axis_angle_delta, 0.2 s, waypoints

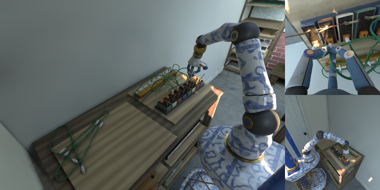R 519 -321 952, 14 -1 -99, 70 70 9, 2, tips 0 -15 146, 6 0 147, -4 4 147. Base. Camera 99 584 1537, 55 -55 -63, -72 -69 -3

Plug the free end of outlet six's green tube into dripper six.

position: 0.0 -0.1 -0.6; rotation: 0.10 0.99 0.00 2.1; gripper: 0.0; thumb: 0.0 1.0 -0.5; index: -1.5 -0.5 -0.9; middle: 1.3 -0.9 -0.9
base: 0.0 0.0 0.0
